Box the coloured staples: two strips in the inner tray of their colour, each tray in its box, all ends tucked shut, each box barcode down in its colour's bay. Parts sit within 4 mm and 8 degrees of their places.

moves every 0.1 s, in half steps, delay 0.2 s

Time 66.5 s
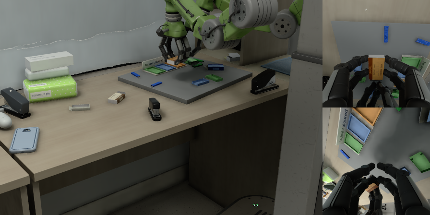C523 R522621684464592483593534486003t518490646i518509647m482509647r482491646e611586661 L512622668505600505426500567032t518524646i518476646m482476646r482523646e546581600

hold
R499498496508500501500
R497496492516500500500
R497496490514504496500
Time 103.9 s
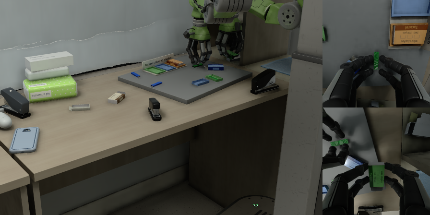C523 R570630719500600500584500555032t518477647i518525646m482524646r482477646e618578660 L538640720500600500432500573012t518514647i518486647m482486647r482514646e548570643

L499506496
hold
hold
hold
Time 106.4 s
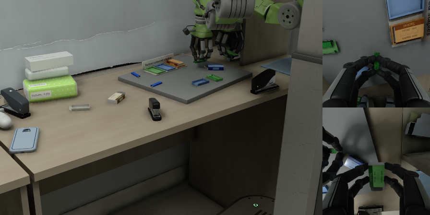C523 R570630719500600500584500555032t518477647i518525646m482524646r482477646e618578660 L541634713500600501455499589000t518507645i518493645m482493645r482509646e549574637

L529490413498596500500
L527502413498594500500
L528512415496590501500
L527520421496584501500
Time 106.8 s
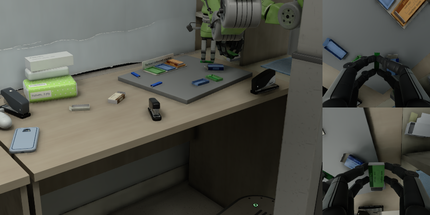C523 R570630719500600500584500555032t518477647i518525646m482524646r482477646e618578660 L547630695500600501520499598000t518507645i518493645m482493645r482509646e553579620

L522522434498574500500
L517520449498556498500
L511514466498534498500
L505508481500518500500
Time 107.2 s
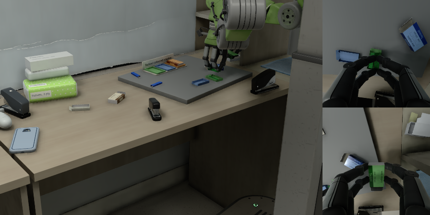C523 R570630719500600500584500555032t518477647i518525646m482524646r482477646e618578660 L552634680500600500570500571000t518507645i518493645m482493645r482509646e555582605

L503502491500508500500
L501500496498504500500
hold
L502498498500500500500
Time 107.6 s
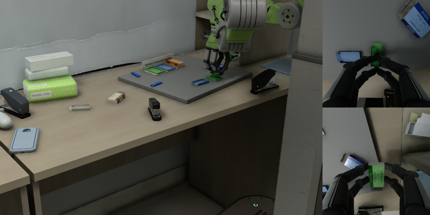C523 R570630719500600500584500555032t518477647i518525646m482524646r482477646e618578660 L553636676500600500579500562000t518507645i518493645m482493645r482509646e555582600

hold
hold
hold
L502502502
L503506508
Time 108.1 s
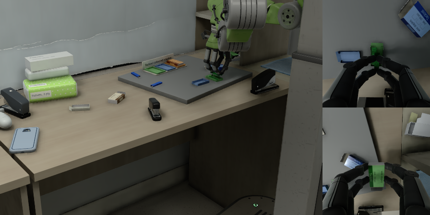C523 R570630719500600500584500555032t518477647i518525646m482524646r482477646e618578660 L553636676500600499579500561000t518507645i518493645m482493645r482509646e555582600

L503512510502500500500
Ri500488497r500514495 L503516510
L505514505
L502510500
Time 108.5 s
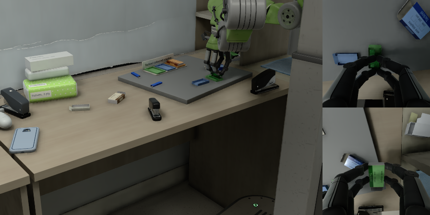C523 R570630719500600500584500555032t518477647i518525646m482524646r482477646e618578660 L554638678500600500579500562000t518507645i518493645m482493645r482509646e555583601

hold
L500500498
hold
hold
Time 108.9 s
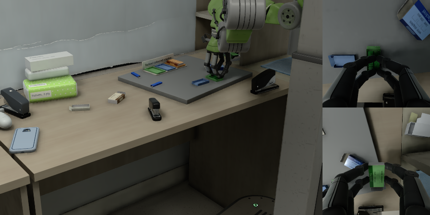C523 R570630719500600500584500555032t518477646i518525646m482524646r482477646e618578660 L554639679500600500579500561000t518507645i518493645m482493645r482509646e555584602

Lt500497498i500506496m500506496r500492496
Lt500507500i500495499m500495499r500503499
Lt500518501i500483501m500483501r500515500
Lt500521502i500479502m500479502r500519501
Li500484502
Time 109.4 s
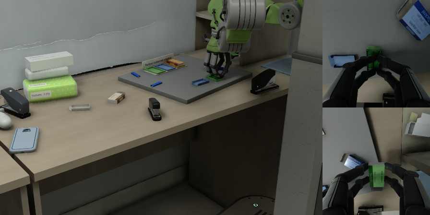C523 R570630719500600500584500555032t518477646i518525646m482524646r482477646e618578660 L554639679500600500579500561004t518511645i518491644m482491644r482510645e555584602

Lr500508501
hold
hold
hold
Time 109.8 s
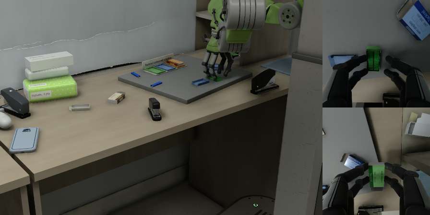C523 R570630719500600500584500555032t518477646i518525646m482524646r482477646e618578660 L554639679500600500579500561041t518529646i518472647m482472646r482528647e555584602

hold
L500496498
L498492498
L492488501
L488486504500502502500
L486488504
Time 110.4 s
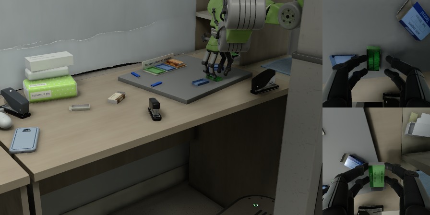C523 R570630719500600500584500555032t518477646i518525646m482524646r482477646e618578660 L553638679500600500579499561041t518529646i518472647m482471646r482528647e555583602

L488492504
L492496503
L496498501
hold
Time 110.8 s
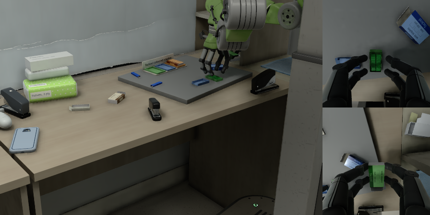C523 R570630719500600500584500555032t518477646i518525646m482524646r482477646e618578660 L551637680500600500579500561041t518529646i518472647m482471646r482528647e555582603

hold
L500498498
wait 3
L500504498
L500508498
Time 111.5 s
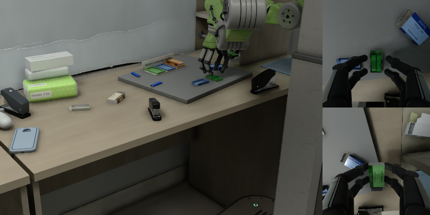C523 R570630719500600500584500555032t518477646i518525646m482524646r482477646e618578660 L550636680500600500579500561041t518529646i518472647m482471646r482528647e555582604

L500512498
L500516498500498498500
L500518498
L500518498500500500500
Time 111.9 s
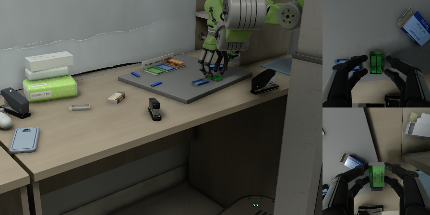C523 R570630719500600500584500555032t518477646i518525646m482524646r482477646e618578660 L550639680500600500579500561041t518529646i518472647m482471646r482528647e555583604

L500512498
L500508498
hold
hold
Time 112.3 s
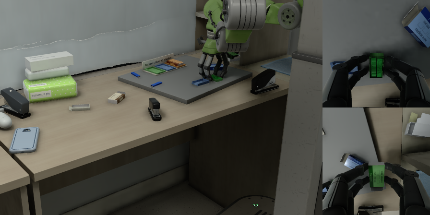C523 R570630719500600500584500555032t518477646i518525646m482524646r482477646e618578660 L550642680500600500579500561041t518529646i518472647m482471646r482528647e555584604

hold
Lt500497500i500502500m500502500r500497500
Lt500495500i500505500m500504500r500495500
Lt500495500m500504500
Lt500495500i500505500m500504500r500495500
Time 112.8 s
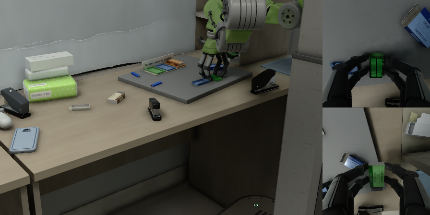C523 R570630719500600500584500555032t518477646i518525646m482524646r482477646e618578660 L550642680500600500579500561039t518527646i518472646m482472646r482528647e555584604

Li500505500m500504500r500496500
Lt500498499i500504499m500503499r500496499
Lt500495498i500510497m500508497r500491497
Lt500492497i500514496m500513496r500487496
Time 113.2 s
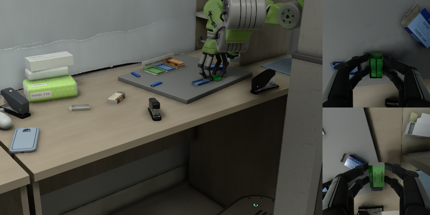C523 R570630719500600500584500555032t518477646i518525646m482524646r482477646e618578660 L550642680500600500579500561032t518523647i518474647m482476647r482524647e555584604

hold
Li500512497m500511497
hold
Li500511497
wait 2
L502498498
L502492498
L500482498500498500500
